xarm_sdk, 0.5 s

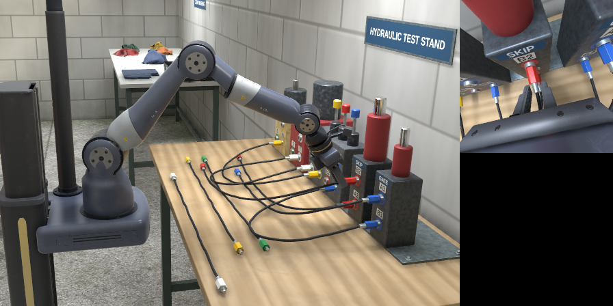R 716 -133 136, 52 0 -85, 1 -100 1, 22. Base. Camera 49 -1508 694, 23 93 -30, 97 -23 2
arm.set_servo_cartesian([716.2, -132.8, 135.7, 179.6, -31.4, 1.0])
arm.set_gripper_position(172)
base.move(0.0, 0.0, 0.0)

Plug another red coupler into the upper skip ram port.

arm.set_servo_cartesian([716.1, -132.8, 135.5, 179.6, -31.3, 0.5])
arm.set_gripper_position(2)
base.move(-0.1, 0.0, 0.0)
